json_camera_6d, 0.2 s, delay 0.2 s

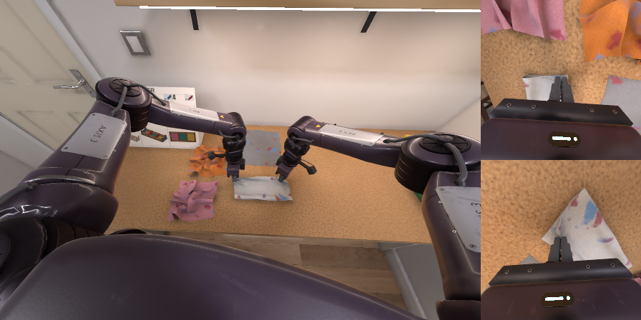R 186 86 725, -9 66 74, -62 55 -56, 2. L -27 84 726, -1 71 70, 5 -70 71, 2. Base. Camera 667, 0 -59 -81
{"right": {"position": [0.186, 0.086, 0.725], "rotation": [0.782, 0.507, -0.363, -0.618, 0.549, -0.563], "gripper": 0.002}, "left": {"position": [-0.027, 0.084, 0.726], "rotation": [-0.999, -0.043, 0.033, 0.053, -0.703, 0.709], "gripper": 0.002}, "base": [0.000, 0.000, 0.000]}

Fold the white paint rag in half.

{"right": {"position": [0.186, 0.088, 0.730], "rotation": [0.781, 0.508, -0.363, -0.618, 0.550, -0.561], "gripper": 0.001}, "left": {"position": [-0.026, 0.087, 0.733], "rotation": [-0.998, -0.043, 0.034, 0.054, -0.696, 0.716], "gripper": 0.001}, "base": [0.000, 0.000, 0.000]}
